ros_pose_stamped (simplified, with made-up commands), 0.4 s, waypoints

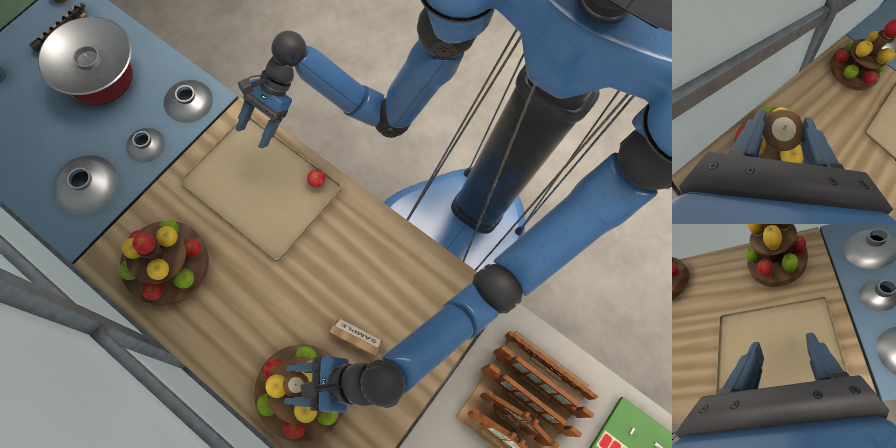R 377 -498 172, 67 0 -74, 0 -100 0, 61. L 753 -49 216, 42 -58 -70, -81 -59 0, 50. Base. Camera 760 61 1373, -26 -21 -94, -62 78 0
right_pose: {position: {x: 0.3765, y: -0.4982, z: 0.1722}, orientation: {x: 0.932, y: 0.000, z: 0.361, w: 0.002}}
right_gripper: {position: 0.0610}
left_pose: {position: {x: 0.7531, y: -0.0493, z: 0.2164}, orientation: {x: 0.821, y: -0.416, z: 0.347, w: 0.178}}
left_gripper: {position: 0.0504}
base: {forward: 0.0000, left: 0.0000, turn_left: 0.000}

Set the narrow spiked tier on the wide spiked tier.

right_pose: {position: {x: 0.3758, y: -0.4982, z: 0.1725}, orientation: {x: 0.932, y: 0.003, z: 0.362, w: 0.001}}
left_pose: {position: {x: 0.7567, y: -0.0498, z: 0.2107}, orientation: {x: 0.821, y: -0.415, z: 0.349, w: 0.177}}
left_gripper: {position: 0.0443}
base: {forward: 0.0001, left: 0.0001, turn_left: 0.000}
